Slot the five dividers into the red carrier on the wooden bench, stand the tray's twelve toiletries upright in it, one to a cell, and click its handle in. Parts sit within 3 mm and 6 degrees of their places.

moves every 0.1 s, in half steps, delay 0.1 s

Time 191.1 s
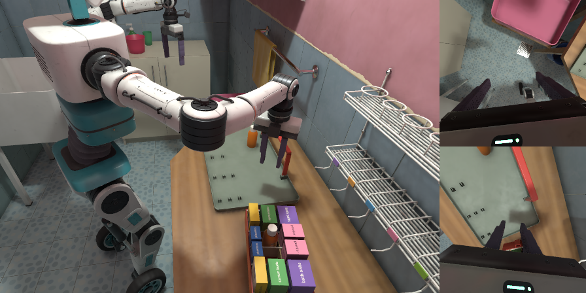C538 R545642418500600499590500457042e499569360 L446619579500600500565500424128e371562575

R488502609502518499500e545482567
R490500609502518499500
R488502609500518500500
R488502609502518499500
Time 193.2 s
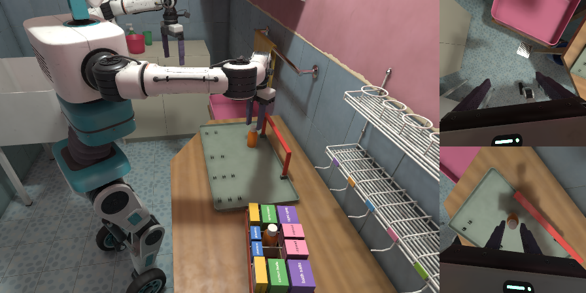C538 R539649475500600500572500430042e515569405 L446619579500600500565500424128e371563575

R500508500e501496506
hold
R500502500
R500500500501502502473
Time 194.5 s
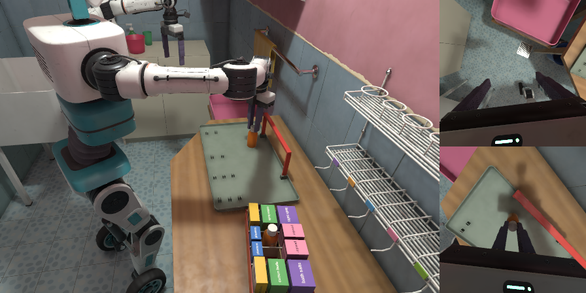C538 R539650475500600500571500430023e515568405 L446619579500600500565500424128e371562575

R500454496
R500438482500504500500
R501440452500510500500
R502452418498514501500
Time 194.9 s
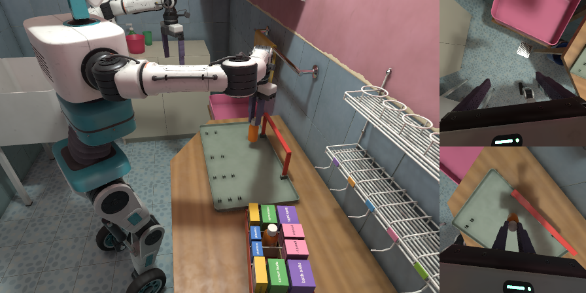C538 R539639470501600500569500427023e514564399 L446619579500600500565500424128e371562575

R500466398498516501500
R501474391499518503500
R501482391499520503500
R501484391498520501500
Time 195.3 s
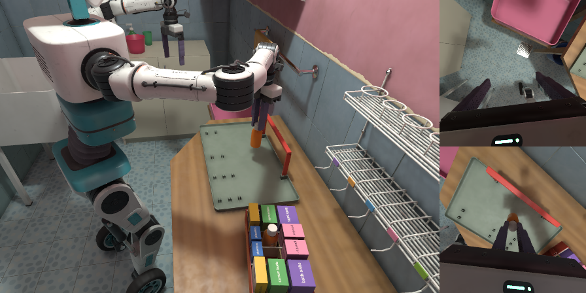C538 R539633447500600501558501419023e509564378 L446619579500600500565500424128e371562575

R501486391498520501500
R501486391500518500500
R501488391500518500500
R501488391498520501500
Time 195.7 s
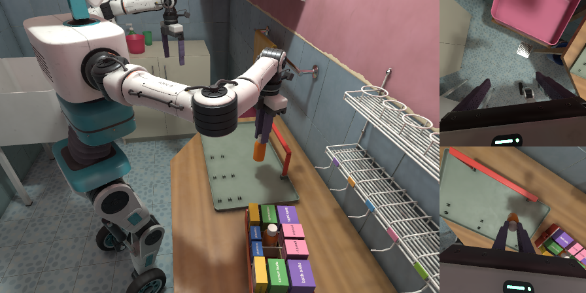C538 R539630423500600501546501411023e498567359 L446619579500600500565500424128e371562575

R503486390498520501500
R503488390498518501500
R501488391498518501500
R501488391498520501500e444526459
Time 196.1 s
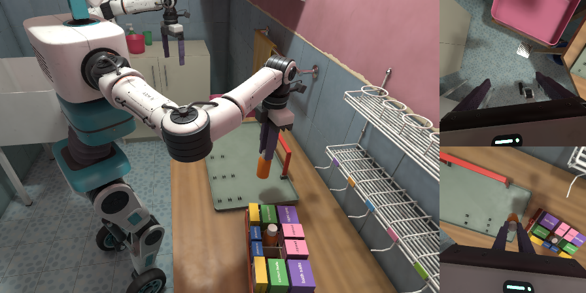C538 R539627399500600501533501406023e486571347 L446619579500600500565500424128e371562575

R501486391499520498500
R501486391500518500500
R501488391498518501500
R501488391498520501500
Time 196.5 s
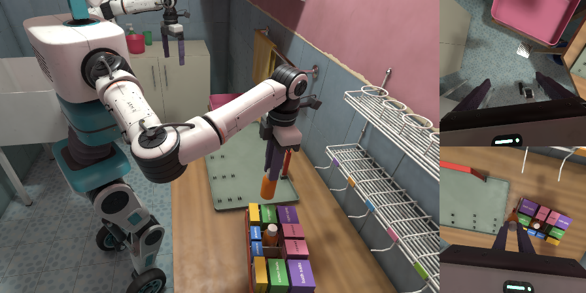C538 R539624375500600501519501402023e475576340 L446619579500600500565500424128e371562575

R501488391498520501500e462494479
R501490391498520501500e468480483
R501492400497518499500e474470485
R502498415497514499500e476470488
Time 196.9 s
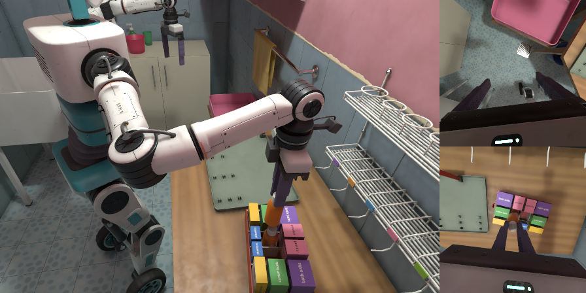C538 R539622352500600501504501400023e468573336 L446619579500600500565500424128e371562575

R502506440497510499500
R504512464499506498500
R500512482
hold
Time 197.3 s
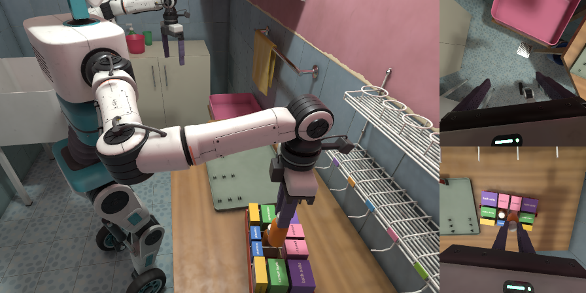C538 R539624342500600500499500400023e466571335 L446619579500600500565500424128e371562575

R500500500
hold
hold
R499510503
R499522503
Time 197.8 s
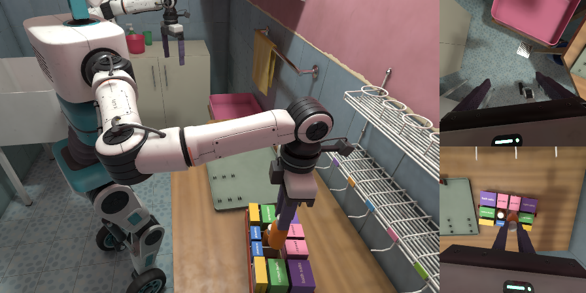C538 R539625343500600500499500400023e466571335 L446619579500600500565500424128e371562575

R500540500
R500558500
R500570500
R500572500
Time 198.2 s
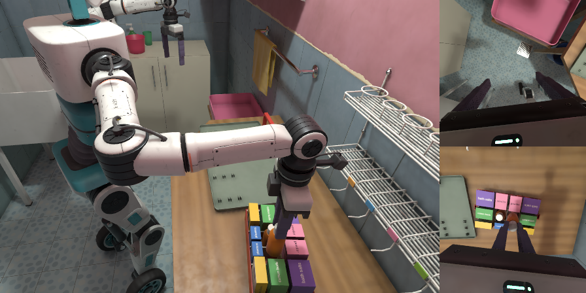C538 R539637343500600500499500400023e465571335 L446619579500600500565500424128e371562575

R500566500e501510502
R500556500 Le500504500
R500540500
R498524501498502501513
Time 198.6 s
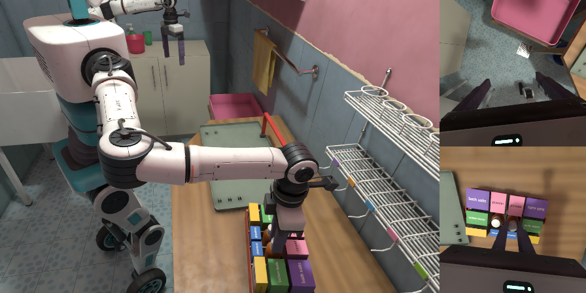C538 R539650342500600500499500400023e465573335 L446619579500600500565500424128e371563575

R500510500
R500502500500500500500
hold
R500500500
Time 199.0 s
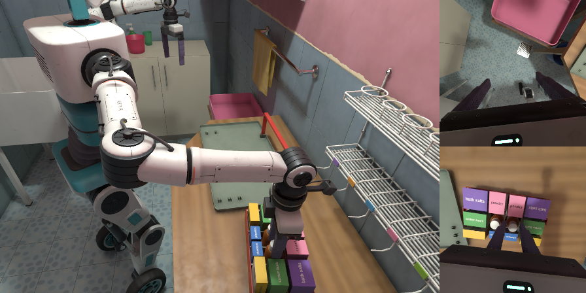C538 R539651343500600500498500400036e466573335 L446619579500600500565500424128e371563575

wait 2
R500490500
R500478500
R499458503
R501444511500504500497
